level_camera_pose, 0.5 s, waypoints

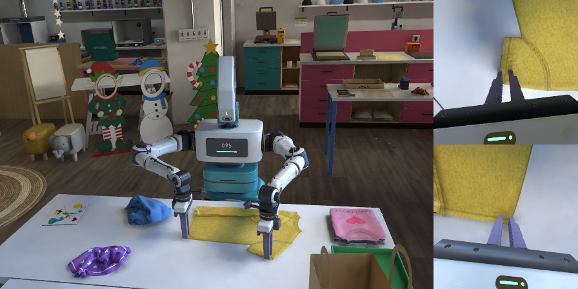R -171 950 1458, 0 100 0, -17 0 -99, 16. L 157 950 1298, 0 100 1, 39 -1 92, 16. Base. Camera 1725, -1 35 94, 100 4 0
R457738614500600500483500401016 L539738575500600501539499592016 B500500500

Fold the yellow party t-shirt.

R457738616500600500483500401003 L540739576500600501538499593003
